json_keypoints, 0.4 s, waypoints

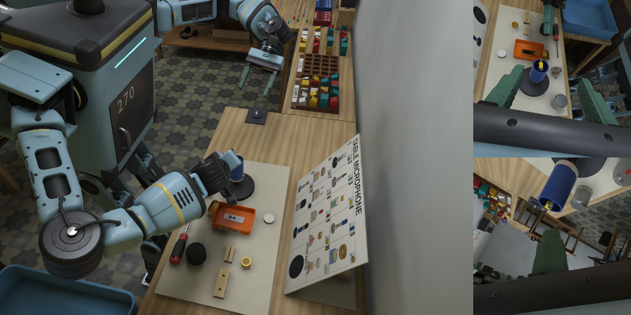R 386 -70 218, -6 81 -58, -69 -46 -57, 0. L 420 145 340, -21 -79 -57, -98 17 11, 72. Base. Camera 582 -688 889, -18 68 -71, 97 24 -2
{"right": {"points": [393.0, -167.4, 288.5, 393.0, -65.7, 224.0, 379.2, -74.8, 212.7]}, "left": {"points": [444.7, 239.9, 408.4, 374.6, 152.7, 345.0, 465.0, 136.6, 334.6]}, "base": [0.0, 0.0, 0.000]}

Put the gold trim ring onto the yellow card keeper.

{"right": {"points": [384.9, -157.6, 277.5, 387.2, -59.3, 203.0, 356.1, -97.1, 174.0]}, "left": {"points": [444.6, 239.9, 408.3, 374.5, 152.8, 344.8, 464.8, 136.6, 334.4]}, "base": [-0.1, -0.2, 0.000]}
